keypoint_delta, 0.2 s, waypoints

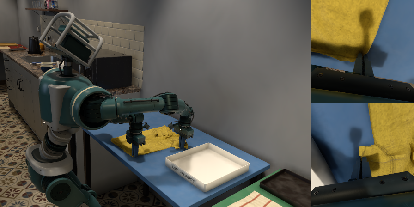R 183 692 1386, -3 100 5, -61 -6 79, 3. L -71 693 1267, -1 100 1, 61 1 -79, 3. Base. Camera 1507, 2 31 95, 100 -5 0

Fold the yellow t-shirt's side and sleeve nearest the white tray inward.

R499503502502500495496500502 L500502500503500497498500504 B500500500
